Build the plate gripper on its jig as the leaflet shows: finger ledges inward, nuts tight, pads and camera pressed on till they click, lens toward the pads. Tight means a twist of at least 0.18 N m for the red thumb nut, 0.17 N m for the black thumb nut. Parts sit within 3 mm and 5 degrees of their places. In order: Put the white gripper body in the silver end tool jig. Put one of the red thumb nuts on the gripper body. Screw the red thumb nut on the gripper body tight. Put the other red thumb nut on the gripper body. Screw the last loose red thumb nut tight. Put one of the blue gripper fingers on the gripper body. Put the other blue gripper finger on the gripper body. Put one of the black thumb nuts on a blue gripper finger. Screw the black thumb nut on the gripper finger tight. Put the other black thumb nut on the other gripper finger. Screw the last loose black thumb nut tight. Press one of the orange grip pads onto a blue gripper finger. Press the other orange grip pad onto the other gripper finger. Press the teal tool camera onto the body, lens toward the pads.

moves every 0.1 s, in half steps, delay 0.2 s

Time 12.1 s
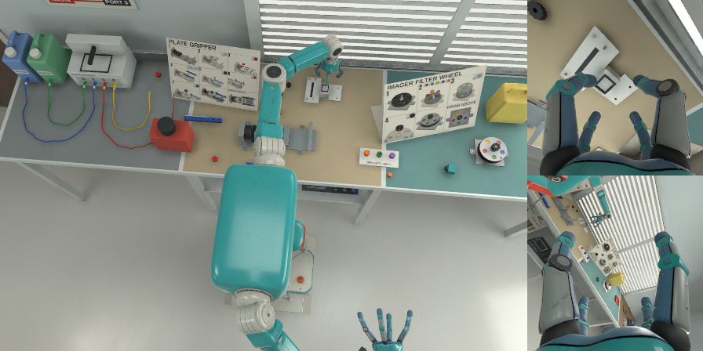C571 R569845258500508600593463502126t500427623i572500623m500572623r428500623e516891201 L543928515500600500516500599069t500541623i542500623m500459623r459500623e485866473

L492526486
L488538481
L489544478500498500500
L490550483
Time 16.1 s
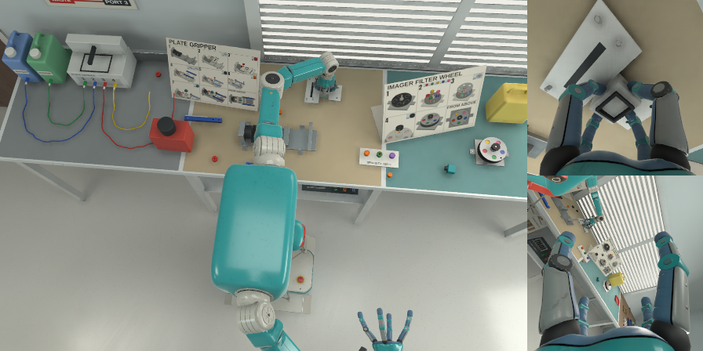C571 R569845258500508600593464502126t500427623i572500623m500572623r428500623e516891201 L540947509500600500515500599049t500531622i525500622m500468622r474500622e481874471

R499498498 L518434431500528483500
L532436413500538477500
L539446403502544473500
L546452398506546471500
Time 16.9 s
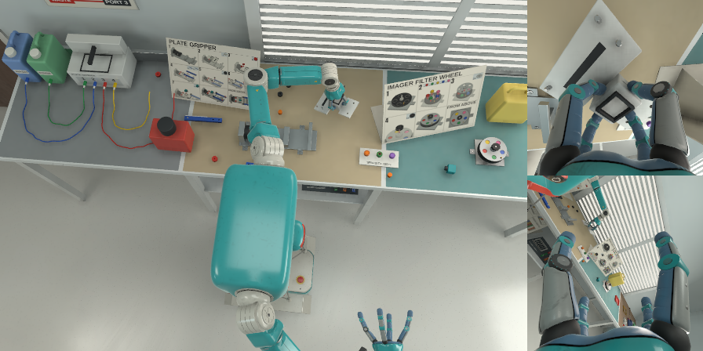C571 R569845258500508600593464502126t500427623i572500623m500572623r428500623e516891201 L555925475531595497560483578049t500531622i525500622m500468622r474500622e466869471

L552460396519546466500
L549460395522544466500
L549458395523544465500
L548458394528542464500
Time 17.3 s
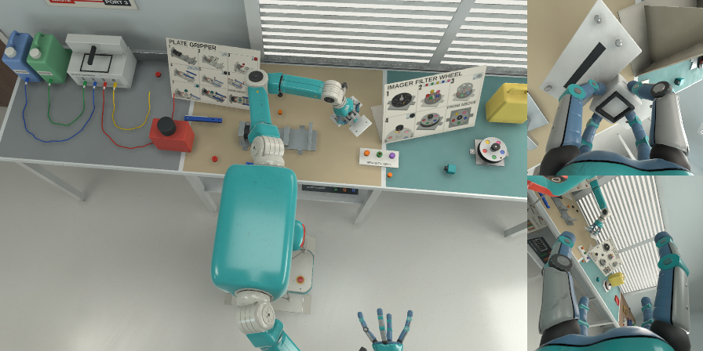C571 R569845258500508600593464502126t500427623i572500623m500572623r428500623e516891201 L567917452552585494576458550049t500531622i525500622m500468622r474500622e470872471

L543458400529538466500
L537460409526534468500
L532464423524528472500
L524470439520522477500
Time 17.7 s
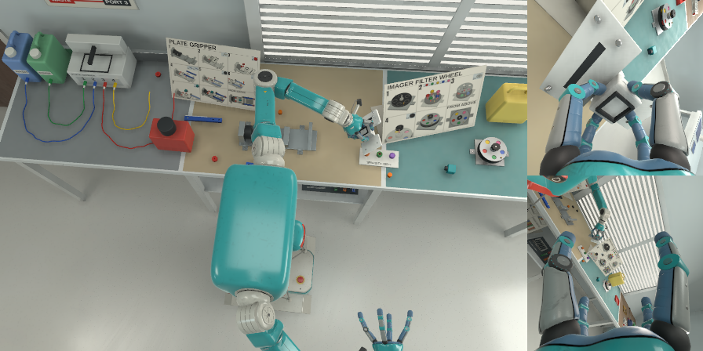C571 R569845258501508600593464502126t500427623i572500623m500572623r428500623e516891201 L578908430570571492572432515049t500531622i525500622m500468622r474500622e480874471

L512482466512512486500
hold
hold
hold
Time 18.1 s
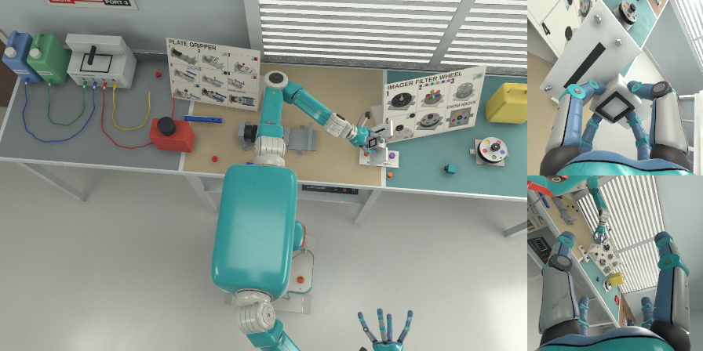C571 R569845258501508600593464502126t500427623i572500623m500572623r428500623e516891201 L583904419578562490562422497049t500531622i525500622m500468622r474500622e486876471

hold
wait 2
L497498500
hold
hold
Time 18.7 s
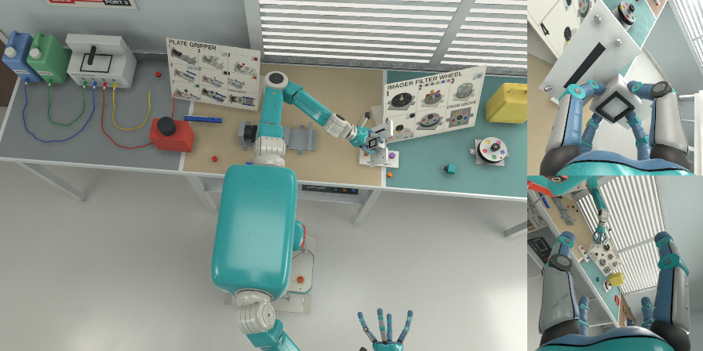C571 R569845258500508600593464502126t500427623i572500623m500572623r428500623e516891201 L583904419578562490562422497049t500531622i525500622m500468622r474500622e486876471

hold
B498500500
B492500499
Li465500478m500537480r536500478 B483500498
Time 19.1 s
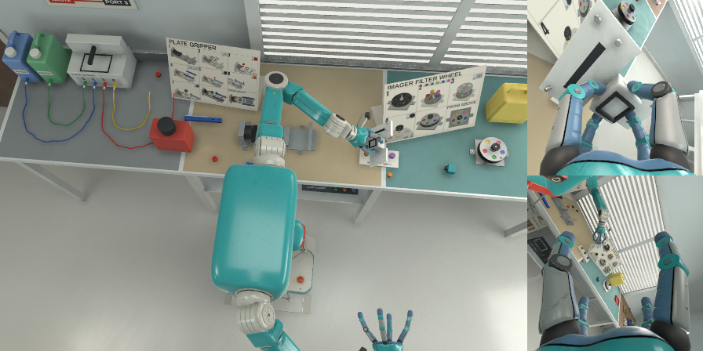C571 R569845258500508600593464502126t500427623i572500623m500572623r428500623e515891201 L583904419578562490562422497049t500531622i525500622m500468622r474500622e486876471

B473500497
B465500496
B457500494
B450501493
